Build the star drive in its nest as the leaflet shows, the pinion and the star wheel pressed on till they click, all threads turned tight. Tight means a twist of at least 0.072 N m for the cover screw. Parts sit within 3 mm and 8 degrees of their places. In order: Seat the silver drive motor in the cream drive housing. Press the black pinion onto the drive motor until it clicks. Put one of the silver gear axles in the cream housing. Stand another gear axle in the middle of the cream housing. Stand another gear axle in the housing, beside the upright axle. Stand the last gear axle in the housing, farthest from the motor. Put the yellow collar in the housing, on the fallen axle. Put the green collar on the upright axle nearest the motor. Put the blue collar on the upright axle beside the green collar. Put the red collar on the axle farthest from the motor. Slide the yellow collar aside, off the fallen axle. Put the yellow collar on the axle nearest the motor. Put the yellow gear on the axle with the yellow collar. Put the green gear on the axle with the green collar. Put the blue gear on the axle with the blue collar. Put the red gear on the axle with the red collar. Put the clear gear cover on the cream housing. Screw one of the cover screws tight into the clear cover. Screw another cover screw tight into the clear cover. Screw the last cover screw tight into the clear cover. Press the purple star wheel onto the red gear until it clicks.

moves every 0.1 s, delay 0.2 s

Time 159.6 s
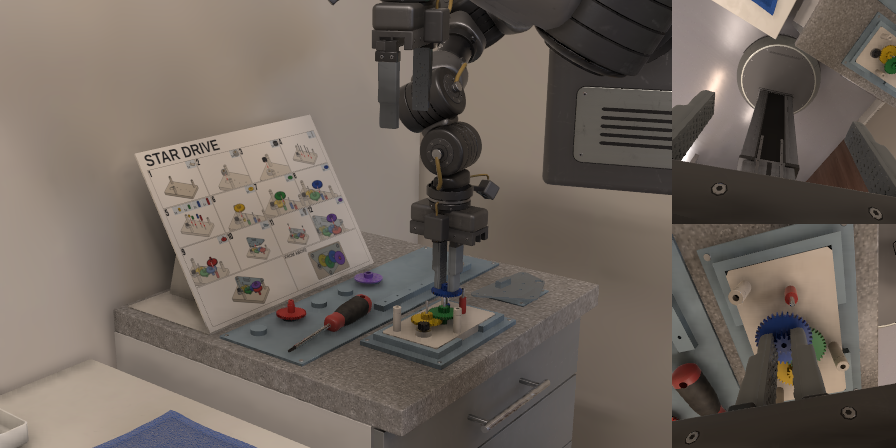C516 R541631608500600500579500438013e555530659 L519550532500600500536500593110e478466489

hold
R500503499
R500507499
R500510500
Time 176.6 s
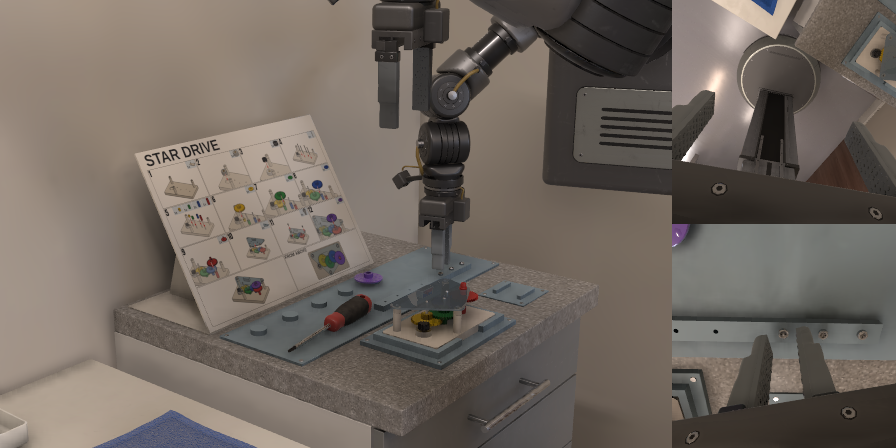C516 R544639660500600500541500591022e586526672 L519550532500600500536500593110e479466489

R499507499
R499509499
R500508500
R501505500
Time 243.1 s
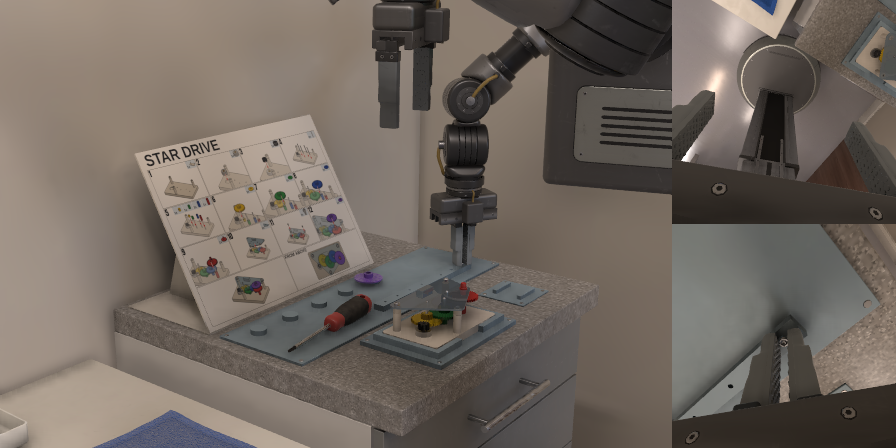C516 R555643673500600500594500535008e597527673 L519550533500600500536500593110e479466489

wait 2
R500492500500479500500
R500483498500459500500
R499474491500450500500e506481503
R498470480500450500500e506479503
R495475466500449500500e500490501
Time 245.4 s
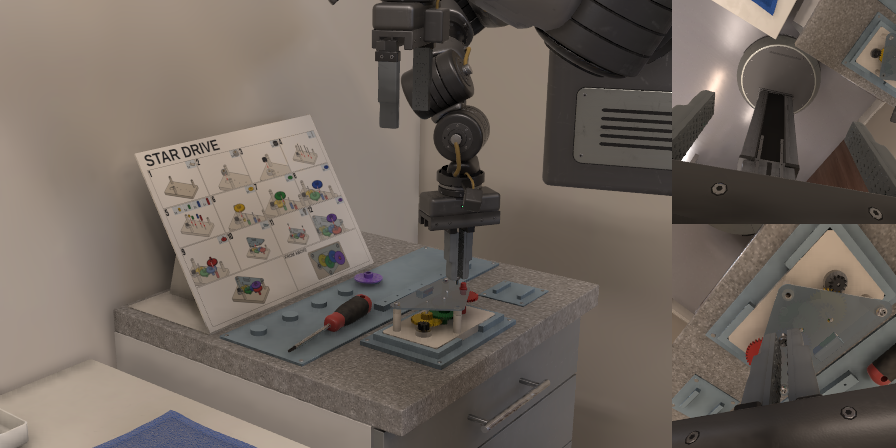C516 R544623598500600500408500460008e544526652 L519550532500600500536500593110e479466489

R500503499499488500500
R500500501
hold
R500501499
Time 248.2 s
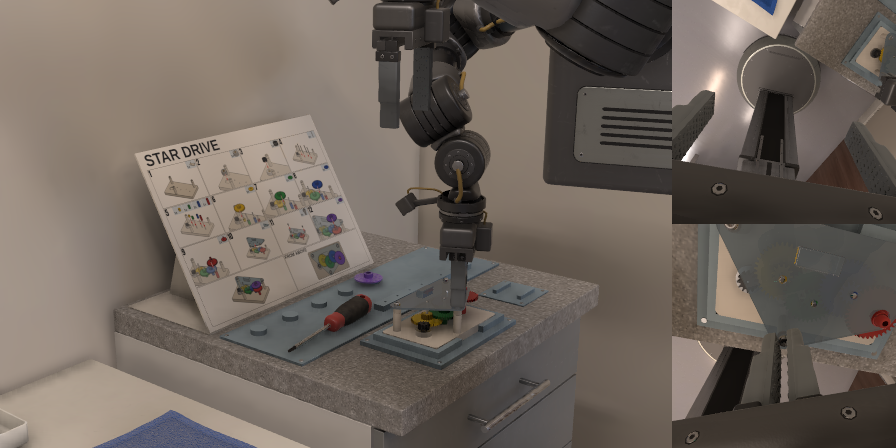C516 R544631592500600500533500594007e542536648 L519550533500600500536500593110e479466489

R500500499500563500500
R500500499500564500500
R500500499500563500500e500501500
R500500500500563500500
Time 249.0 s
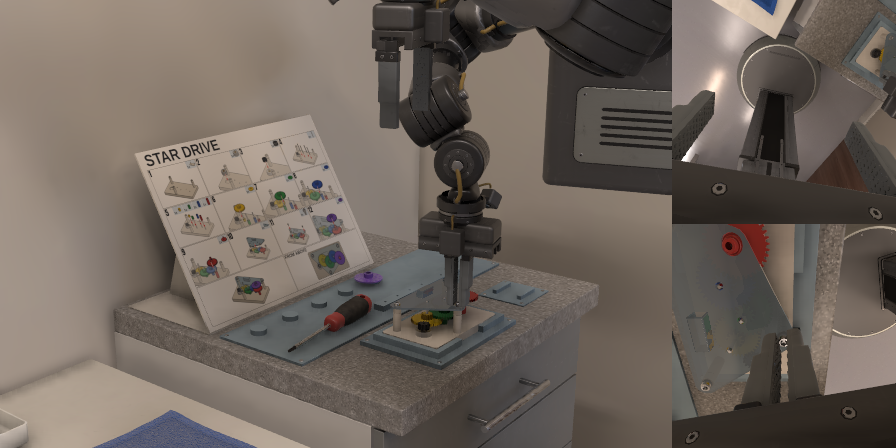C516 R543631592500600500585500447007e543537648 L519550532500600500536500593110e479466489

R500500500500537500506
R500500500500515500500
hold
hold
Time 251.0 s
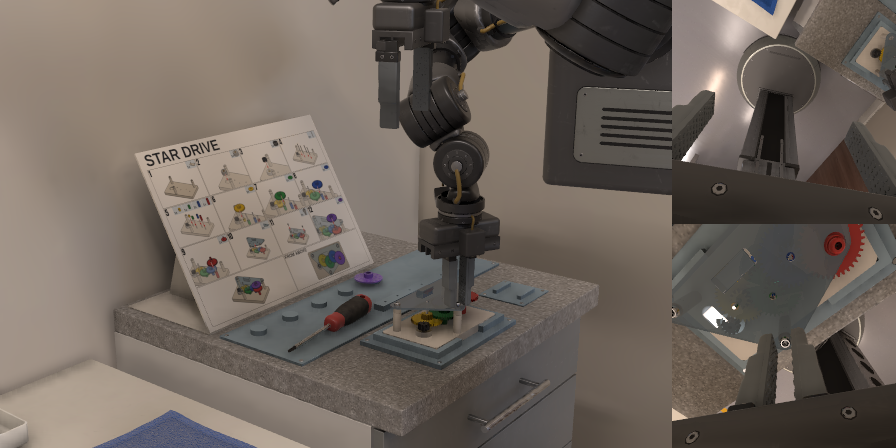C516 R543631593500600500585500552013e542537648 L519550533500600500536500593110e479466489

R500500500500437500500e498497500
R500500500499437500500
R500500500500438500500
R500499500500437500500
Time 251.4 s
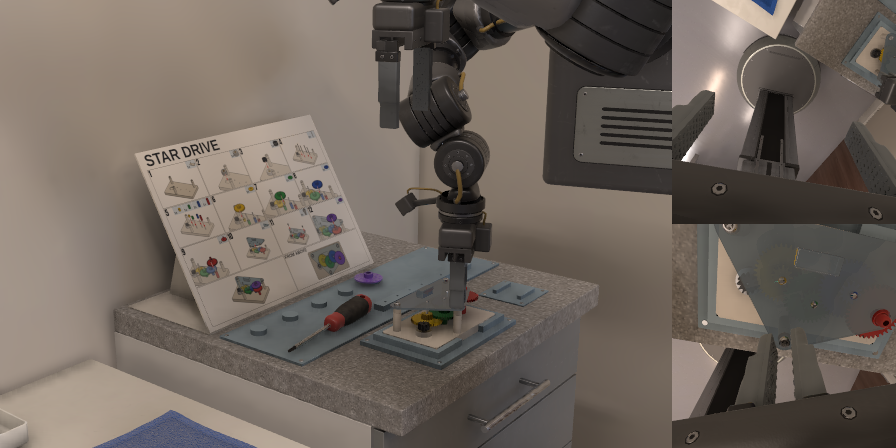C516 R543631592500600500513500599013e542536648 L519550532500600500536500593110e479466489

R501500500500437500500e499498499
R501500500500437500500
R500500500500437500500
R500500500500438500500
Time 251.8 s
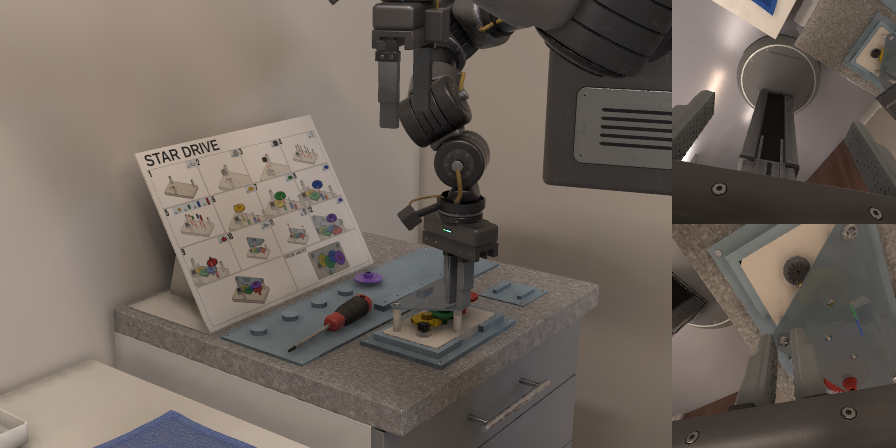C516 R544631593500600500431500573013e542535648 L519550533500600500536500593110e479466489

R500500500500437500500e498497499
R500500500500437500500
R500499500500437500500
R500500499500441499486
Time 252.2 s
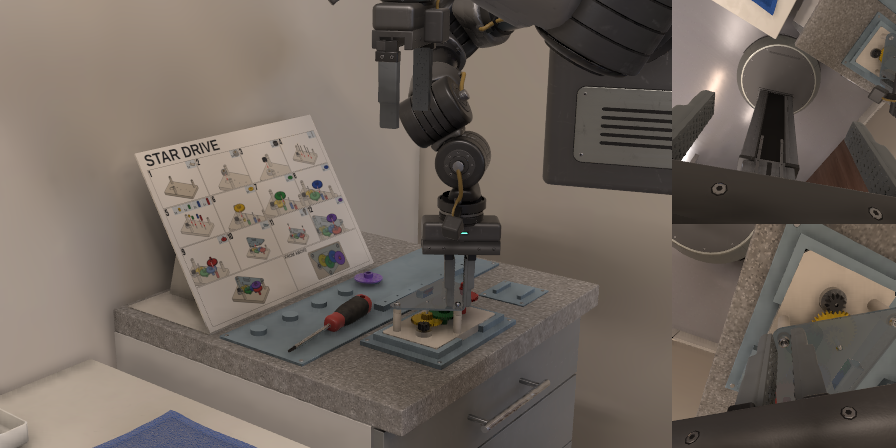C516 R544631593500600500400500492013e541535648 L519550533500600500536500593110e479466489

R500500499500462499500
R500500500500485500500
hold
hold
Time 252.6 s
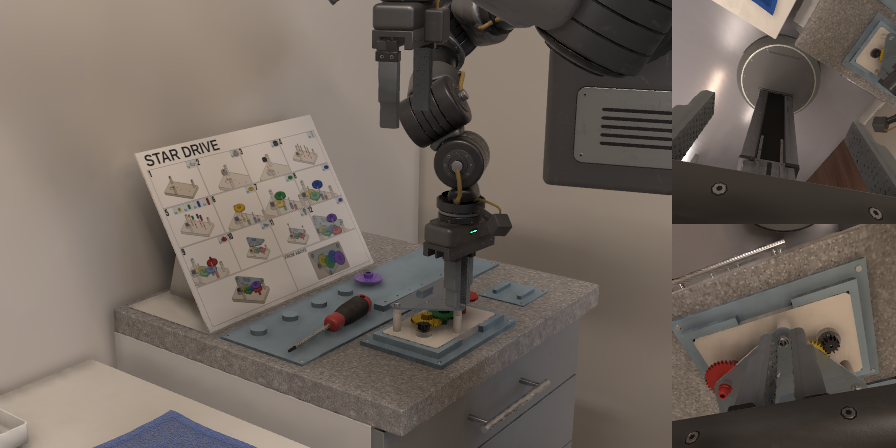C516 R543631592500600500433500425010e541534647 L519550533500600500536500593110e479466489

hold
R500500499500525500500e498498499
R500500499500550500500
R500500499500562500500
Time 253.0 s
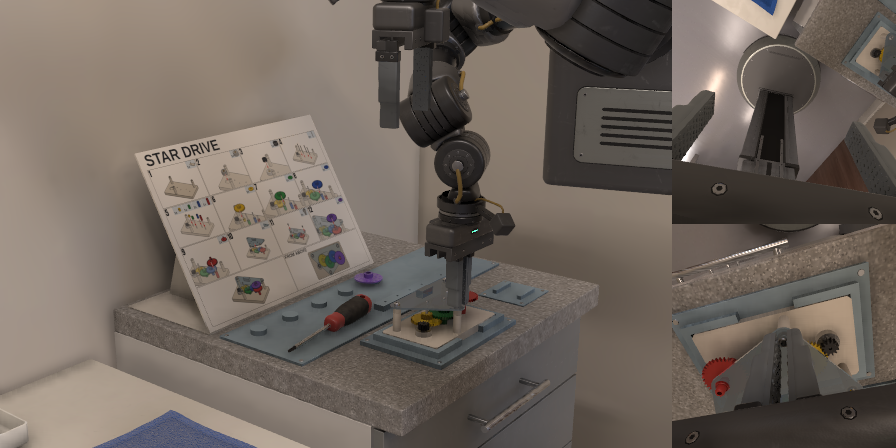C516 R543631593500600500433500426007e541534648 L519550533500600500536500593110e479466489

R500500499500562500500
R500500499500562500500e501501502
R500500499500562500500
R500500499500562501500
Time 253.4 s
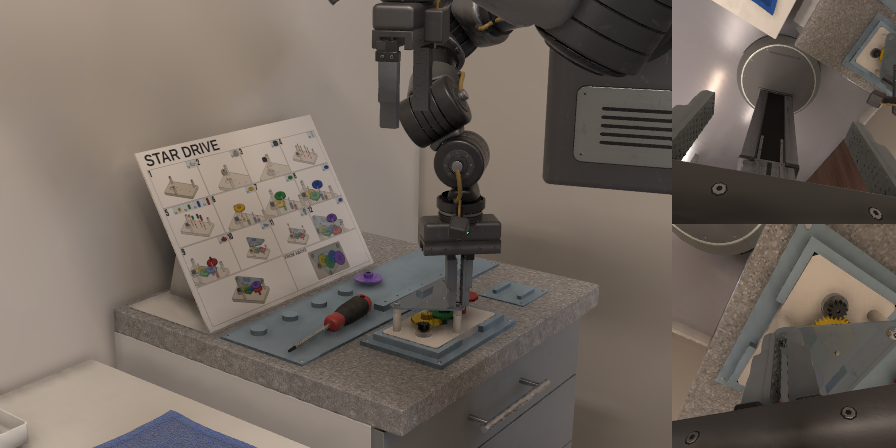C516 R543631593500600500400500503007e541535647 L519550533500600500536500593110e479466489

R500500499500563501500e501501501
R500500499500563500500
R500500499500563500500
R500500499500562500500
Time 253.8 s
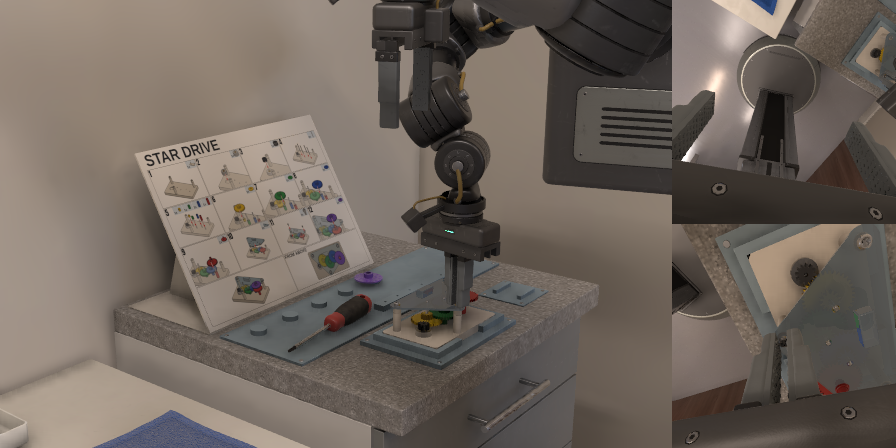C516 R543631593500600500439500579007e542535648 L519550533500600500536500593110e479466489

R500500499500563500500e501501501
R500500499500563500500
R500500499500563500500
R500500499500563500500e501501500
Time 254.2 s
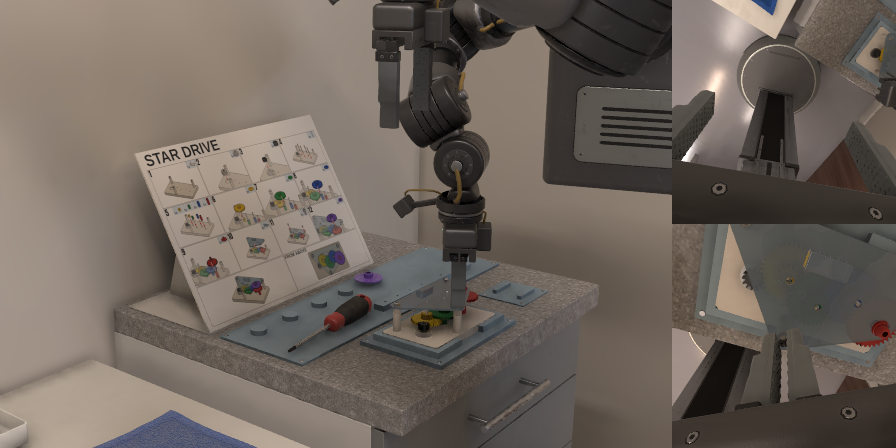C516 R543631593500600500523500597007e542536648 L519550533500600500536500593110e479466489

R500500499500563500500
R500500500500563500500
R500500500500563500500e501501500
R500500500500563500500
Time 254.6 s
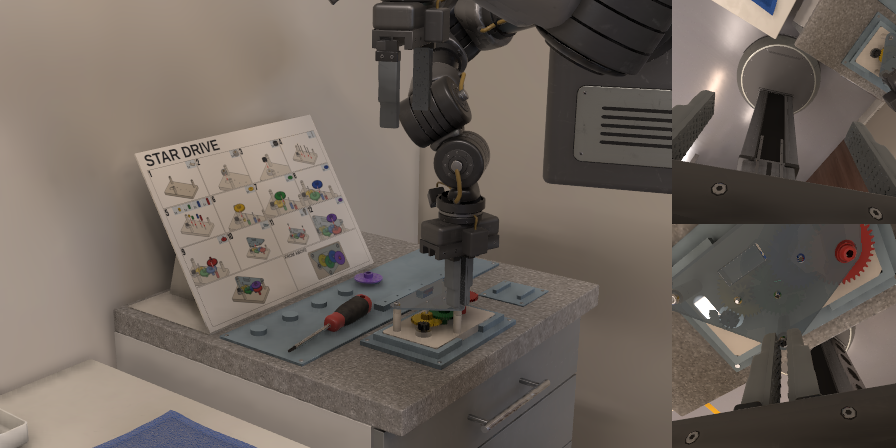C516 R543631593500600500590500543007e543536648 L519550533500600500536500593110e479466489

R500500500500562500500
R500500499500563500500
R500500499500562500500e499500499
R500500500500563500500
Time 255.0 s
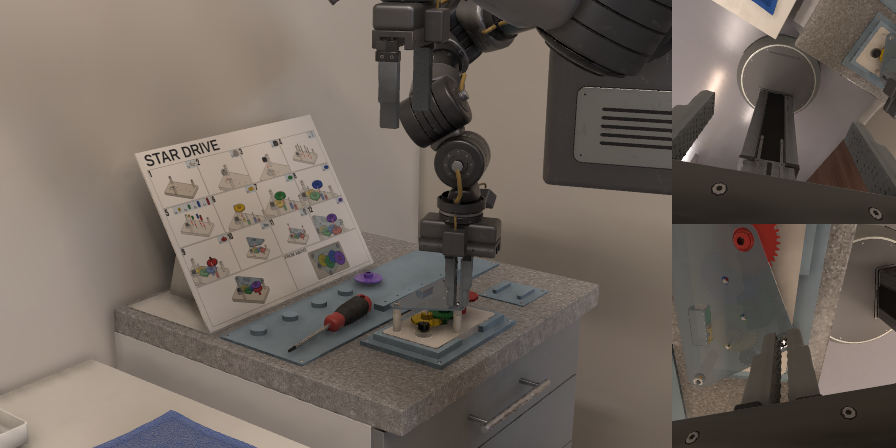C516 R543631593500600500590500457007e544537649 L519550532500600500536500593110e479466489

R500500500500558500510
R500500500500538500506
R500500500500515500500
hold
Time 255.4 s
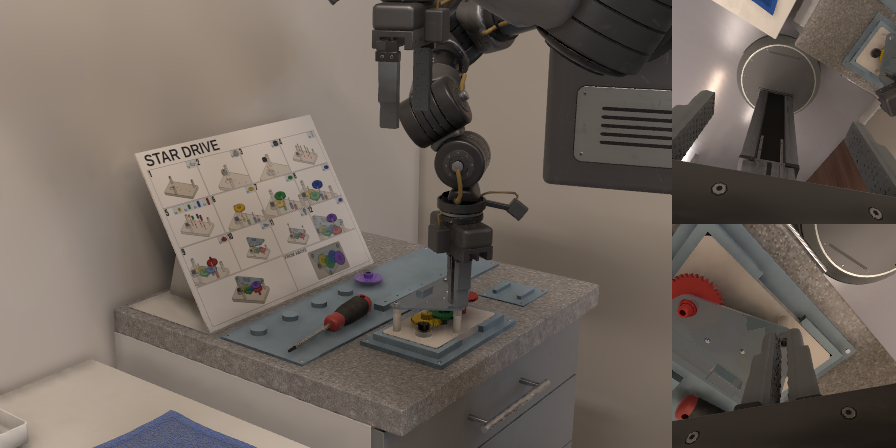C516 R543631593500600500528500404007e544538649 L519550532500600500536500593110e479466489

R500500500500496500500
R500500499500475500500
R500500499500452500500e497497499
R500500500500440500500
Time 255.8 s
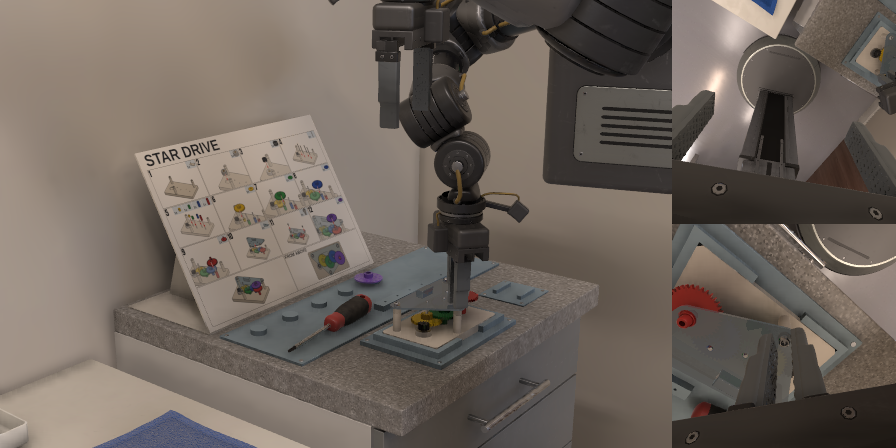C516 R543631593500600500527500404013e544538649 L519550533500600500536500593110e479466489

R500500500500437500500
R500500500500437500500
R500500500500437500500e498497499
R500499500500437500500
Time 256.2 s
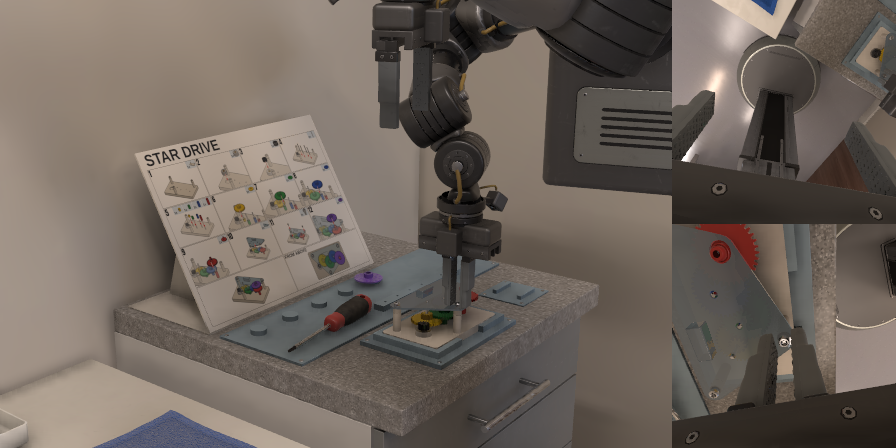C516 R543631592500600500590500456013e543537649 L519550532500600500536500593110e479466489

R500499500500437500500
R501500500500437500500
R501500500500437500500e498498498
R500500500500437500500
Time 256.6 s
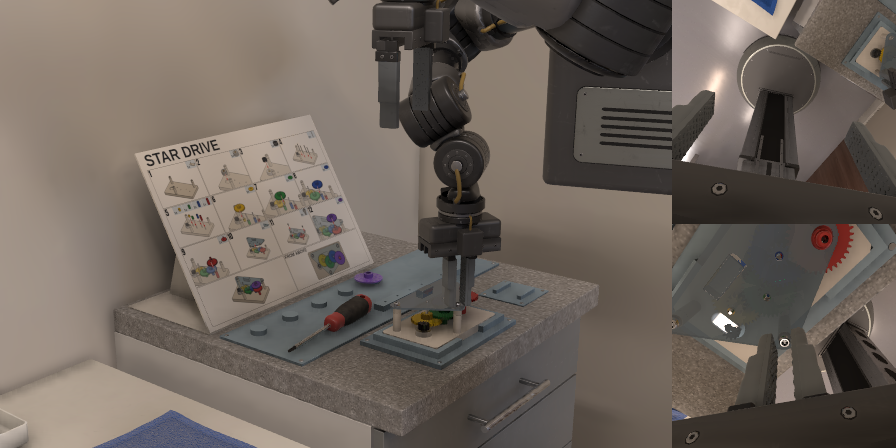C516 R543631592500600500591500542013e543537648 L519550532500600500536500593110e479466489

R500500500500437500500
R500500500500438500500
R500500500500438500500e498498499
R500500500500437500500
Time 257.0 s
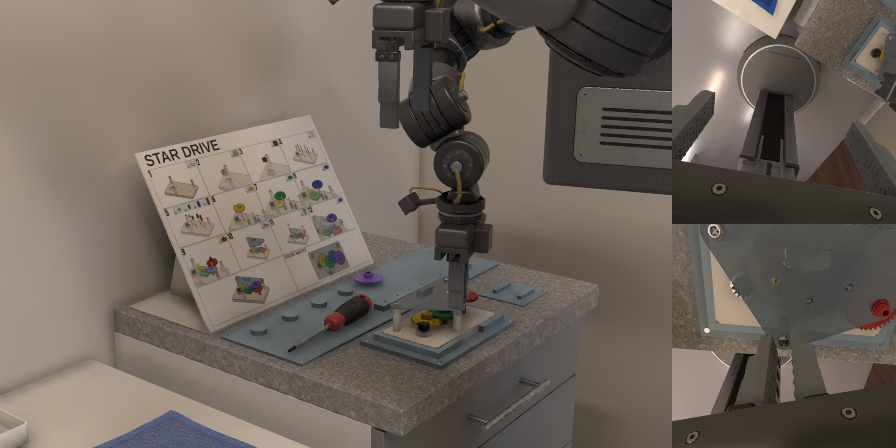C516 R544631593500600500524500597013e542536648 L519550533500600500536500593110e479466489

R500500500500437500500
R500500499500437500500e498498500
R500500499500438500500
R500499500500437500500
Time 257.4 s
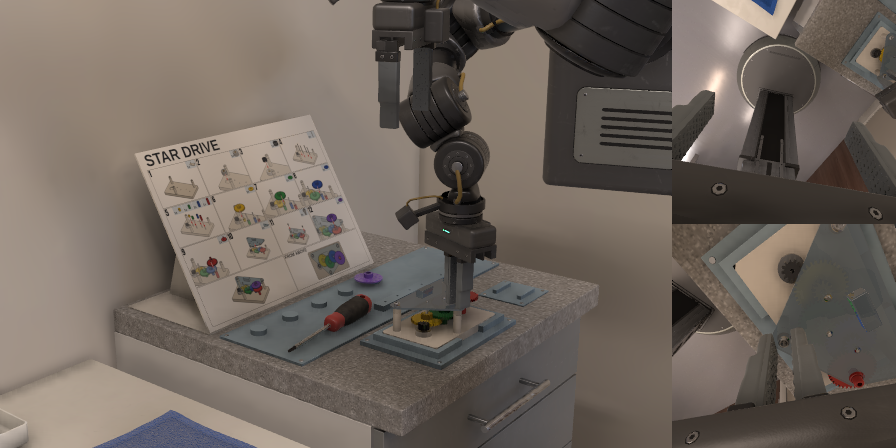C516 R543631593500600500440500580013e542536648 L519550533500600500536500593110e479466489

R500499500499437500500e501497501
R500500500499438500500
R500500500500438500500
R501500500500437500500e498498498
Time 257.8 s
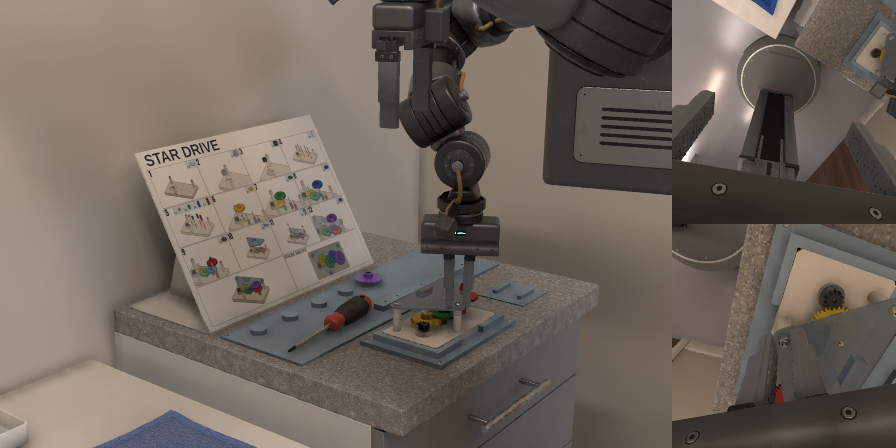C516 R543631592500600500400500503013e541535648 L519550532500600500536500593110e479466489

R500500500500441500487
R500500500500462500500
R500500500500485500500
hold
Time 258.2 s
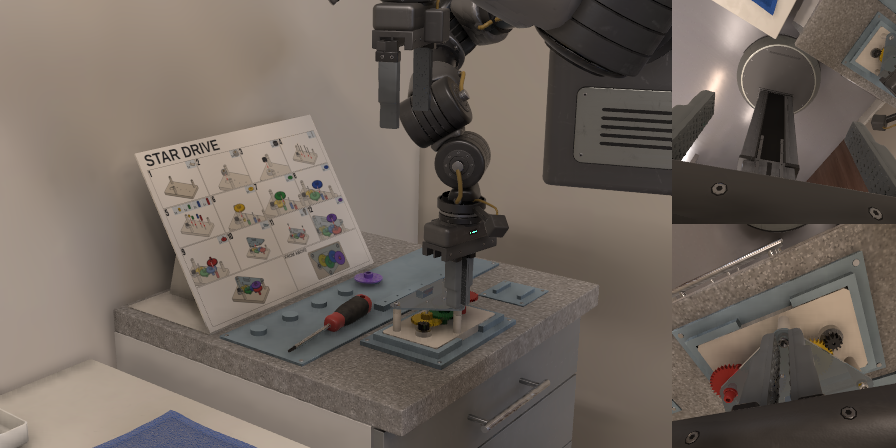C516 R544631593500600500431500428008e541534647 L519550532500600500536500593110e479466489

hold
hold
R500500500500525500500
R500500500500550500500
R500500500500562500500e500500500
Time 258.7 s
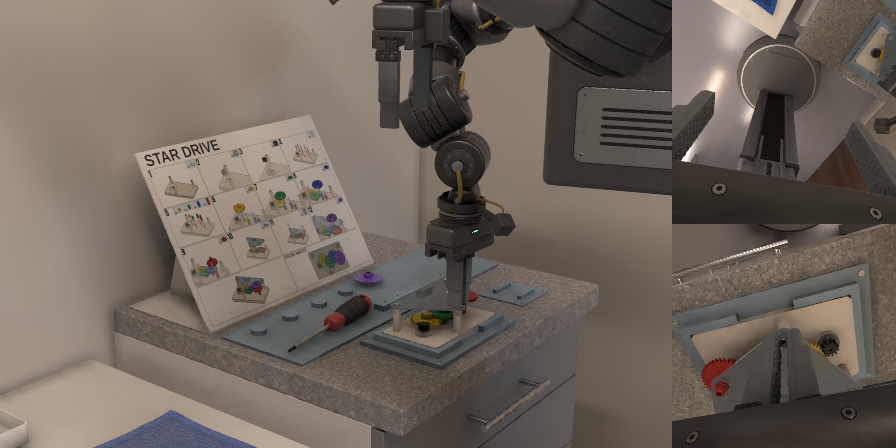C516 R544631593500600500435500424007e541534648 L519550533500600500536500593110e479466489

R500500500500562500500
R500500500500562500500
R500500499500563500500
R500500499500563500500e500501500
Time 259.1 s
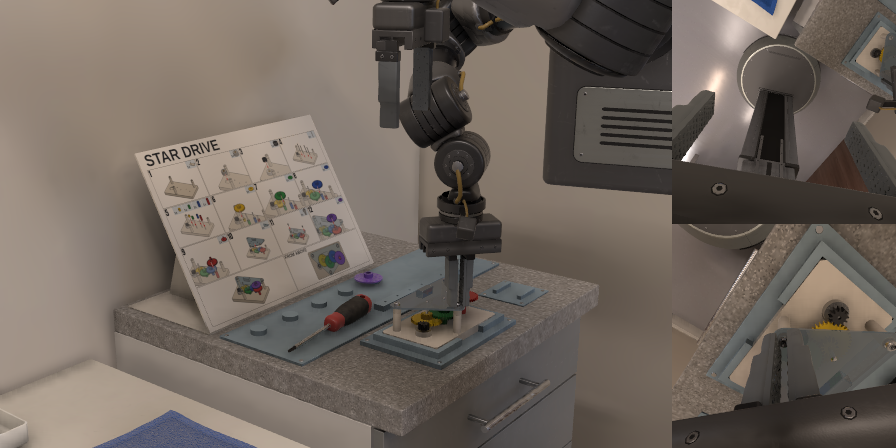C516 R543631593500600500400500491007e541534648 L519550533500600500536500593110e479466489

R500500500500563500500
R500500500500562500500
R500500500500563500500e501501500
R500500500500563500500
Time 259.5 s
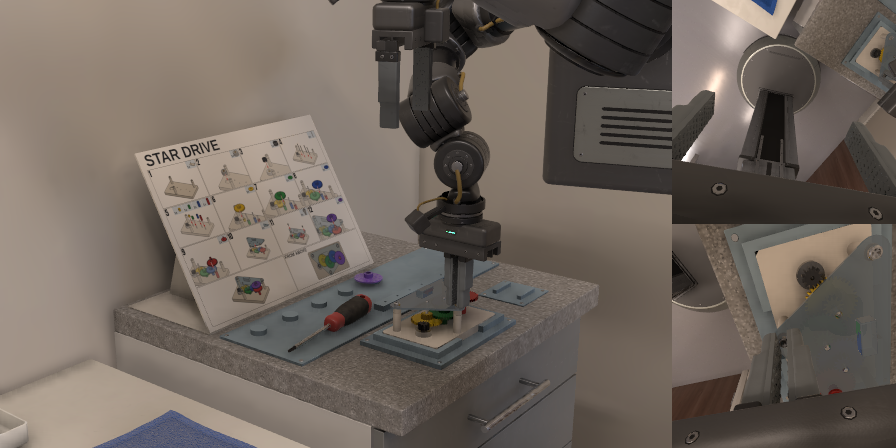C516 R543631592500600500430500572007e542535648 L519550533500600500536500593110e479466489

R500500500500562500500
R500500499500563500500
R500500499500563500500e499500499
R500500499500563500500
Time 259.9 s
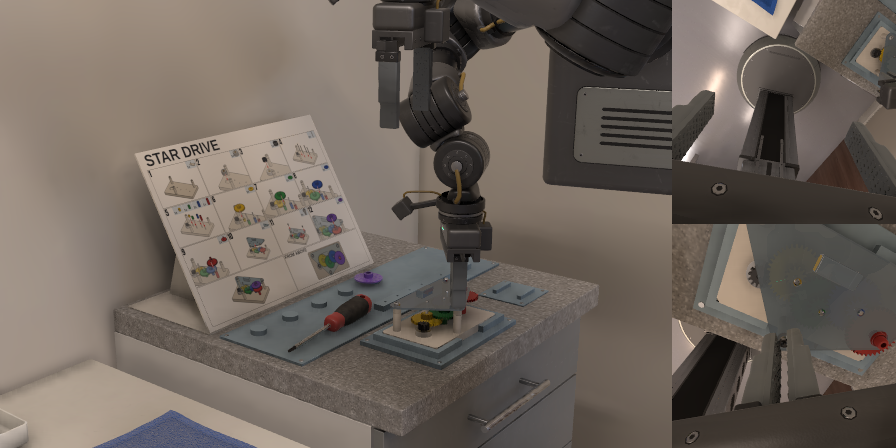C516 R543631593500600500512500599007e543536648 L519550533500600500536500593110e479466489

R500500499500562500500
R500500499500563500500
R500500499500563500500e500501500
R500500499500563500500
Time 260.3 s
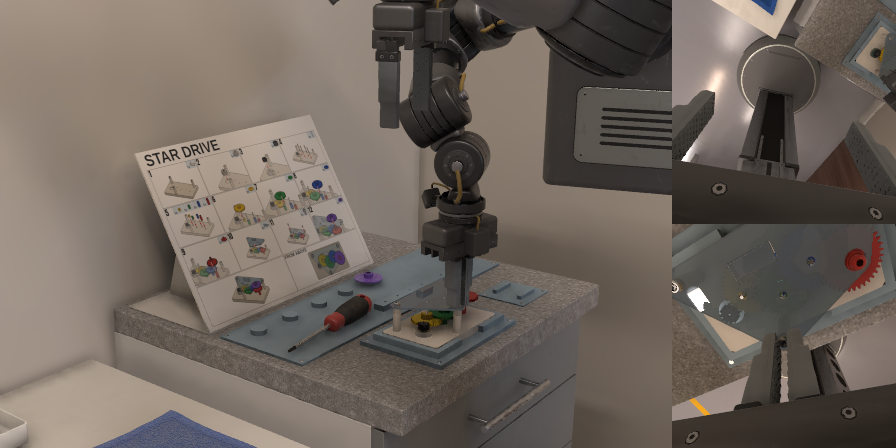C516 R543631593500600500585500553007e543537648 L519550533500600500536500593110e479466489

R500500499500562500500
R500500499500562500500
R500500499500562500500e500500501
R500500499500563500500
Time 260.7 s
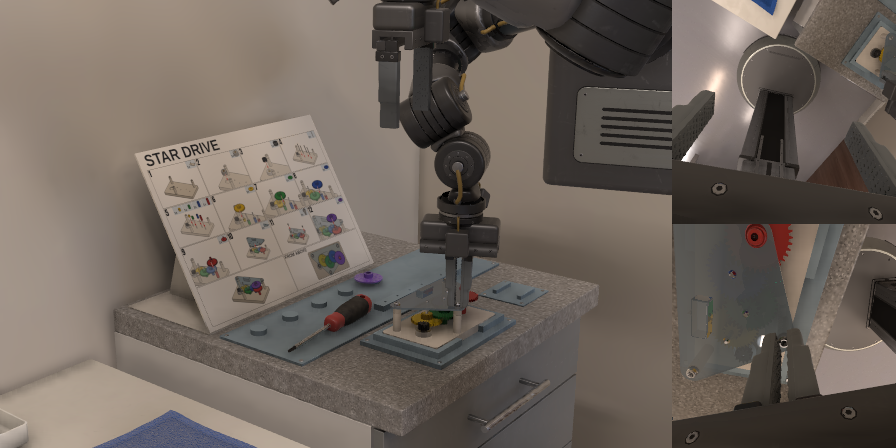C516 R544631593500600500594500467007e543537648 L519550533500600500536500593110e479466489

R500500499500559500510
R500500499500539500506
R500500499499516500500
hold
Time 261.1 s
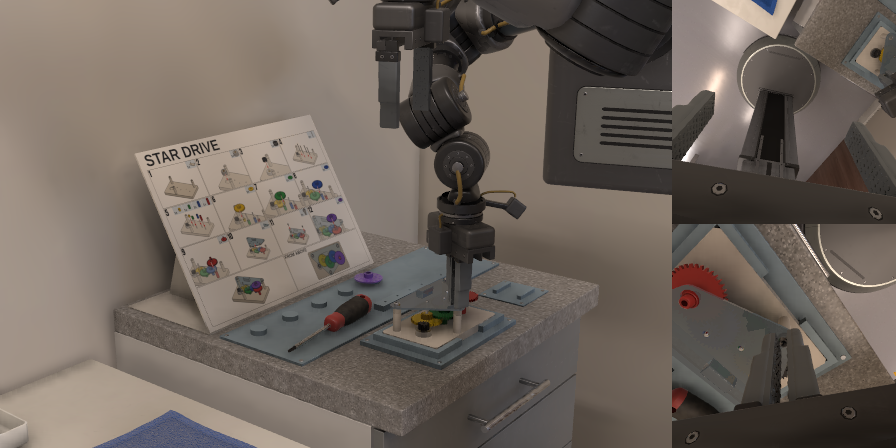C516 R544631593500600501536500407007e543538648 L519550533500600500536500593110e479466489

R500500501500496500500
R500500501500475500500
R500500500500452500500e498498499
R500500500500440500500
